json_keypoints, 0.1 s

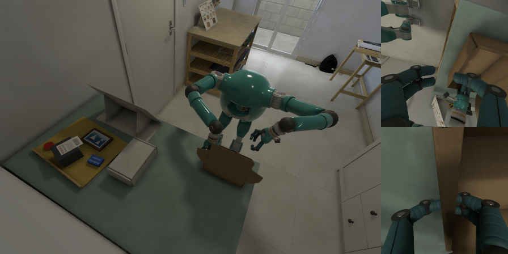R 656 -33 867, 25 5 -97, 0 100 5, 4, tips 0 -10 129, 12 11 130, -12 11 130. L 508 159 988, 1 -42 -91, 98 18 -7, 30, tips 0 24 129, 12 -23 131, -12 -23 131. Base. Camera 1229 69 1794, -61 -25 -75, -45 89 7
{"right": {"points": [625.7, -39.1, 983.3, 656.2, -45.0, 866.7, 656.1, -21.1, 868.0], "thumb": [0.0, -10.0, 128.6], "index": [11.5, 11.1, 129.6], "middle": [-11.5, 11.1, 130.0]}, "left": {"points": [506.7, 210.3, 1097.0, 532.8, 163.9, 986.6, 484.0, 154.7, 990.2], "thumb": [0.0, 23.6, 129.1], "index": [11.5, -23.4, 130.9], "middle": [-11.5, -23.2, 131.0]}, "base": [0.0, 0.0, 0.000]}

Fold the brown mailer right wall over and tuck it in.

{"right": {"points": [625.9, -39.1, 980.3, 656.2, -43.0, 863.8, 656.1, -23.0, 864.8], "thumb": [0.0, 5.0, 117.5], "index": [11.5, -0.9, 122.6], "middle": [-11.5, -3.0, 122.0]}, "left": {"points": [506.8, 210.7, 1096.8, 533.0, 164.3, 986.4, 484.0, 155.1, 990.0], "index": [11.5, -23.5, 130.7], "middle": [-11.5, -23.4, 131.1]}, "base": [0.0, 0.1, 0.000]}
